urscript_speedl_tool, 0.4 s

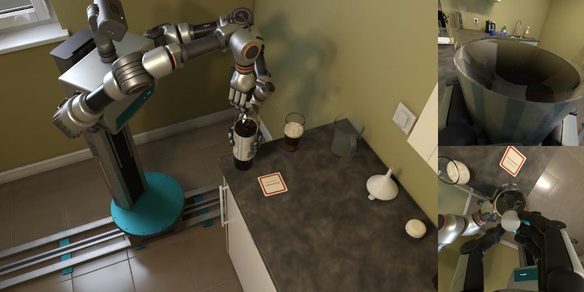R 55 911 965, 0 100 0, -60 0 -80, 18, tips 0 -18 145, 23 20 147, 0 18 147, -23 12 145. L 54 1092 929, -22 11 -97, -97 -9 21, 58, tips 0 41 144, 23 -32 145, 0 -35 146, -23 -39 146. Base. Camera 1250, -3 76 65, 100 4 0

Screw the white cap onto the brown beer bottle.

speedl(in_tool([0.000, 0.000, 0.000, 0.00, 0.00, 0.00]), a=5) # right
rq_move(173) # right
set_thumb([0.000, -0.035, -0.002]) # right
set_index([0.000, 0.027, -0.002]) # right
set_middle([0.000, 0.033, -0.001]) # right
set_ring([0.000, 0.036, 0.003]) # right
speedl(in_tool([0.000, 0.000, 0.000, 0.00, 0.00, 0.00]), a=5) # left
rq_move(167) # left
set_thumb([0.000, 0.000, 0.000]) # left
set_index([0.000, 0.000, 0.000]) # left
set_middle([0.000, 0.000, 0.000]) # left
set_ring([0.000, 0.000, 0.000]) # left
set_base([0.000, 0.000, 0.000])
